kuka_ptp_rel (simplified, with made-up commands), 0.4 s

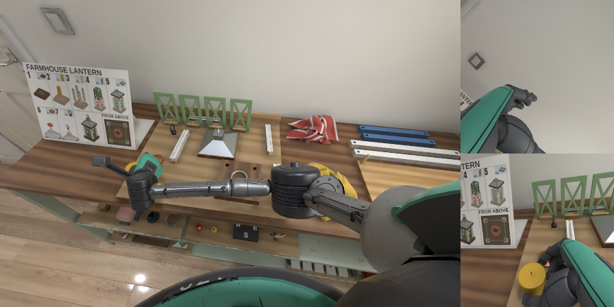R joints 47 1 -83 80 -8 -69 136, 491 188 86, 38 59 -71, 85 -53 1, 27, tips 15 17 125, 16 75 125, 6 43 74, -10 40 66, -22 39 59. L joints 34 44 22 110 94 -66 66, 464 295 599, 22 -97 2, -97 -22 -8, 96, tips 15 12 123, 21 -106 124, 4 -106 125, -13 -107 122, -28 -104 102. Torso joints 365. Base. Head -15 49. Camera 87 -20 578, 62 -17 -77, -25 -97 1

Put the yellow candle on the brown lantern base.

R: PTP_REL {A1 1.75, A2 0.78, A3 0.77, A4 2.53, A5 3.89, A6 -1.69, A7 -2.11}
R: GRIP(10.0)
R: SET_thumb({thumb_x 0.9, thumb_y 16.9, thumb_z -3.2})
R: SET_index({index_x 1.6, index_y -15.1, index_z -3.3})
R: SET_middle({middle_x 0.1, middle_y -0.1, middle_z -5.8})
R: SET_ring({ring_x 0.1, ring_y 0.0, ring_z -5.3})
R: SET_little({little_x 0.9, little_y 1.0, little_z -3.3})
L: PTP_REL {A1 0.07, A2 0.04, A3 -0.03, A4 0.01, A5 0.00, A6 0.00, A7 0.07}
